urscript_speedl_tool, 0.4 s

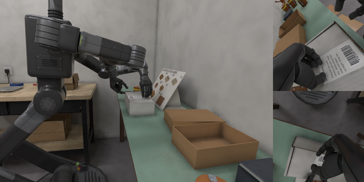R -70 193 918, 86 50 -8, -48 86 16, 12, tips 15 29 124, 15 67 126, 6 43 74, -10 39 64, -21 39 59. L 53 244 996, 1 100 0, -18 0 98, 21, tips 16 -30 123, 21 -65 124, 4 -67 124, -13 -71 122, -28 -72 109. Base. Camera 343, 1 21 98, 100 -2 0

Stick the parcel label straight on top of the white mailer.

speedl(in_tool([0.107, -0.097, -0.017, 0.00, -0.01, 0.00]), a=5) # right
rq_move(227) # right
set_thumb([0.000, 0.000, 0.000]) # right
set_index([0.000, -0.003, 0.000]) # right
set_middle([0.000, 0.000, 0.000]) # right
set_ring([0.000, 0.002, 0.004]) # right
set_little([0.000, 0.000, 0.000]) # right
speedl(in_tool([-0.001, -0.002, 0.000, 0.00, 0.00, 0.00]), a=5) # left
rq_move(179) # left
set_thumb([0.000, 0.003, 0.001]) # left
set_index([0.000, 0.000, 0.000]) # left
set_middle([0.000, 0.000, 0.000]) # left
set_ring([0.000, 0.000, 0.000]) # left
set_little([0.000, 0.000, 0.000]) # left
set_base([0.000, 0.000, 0.000])
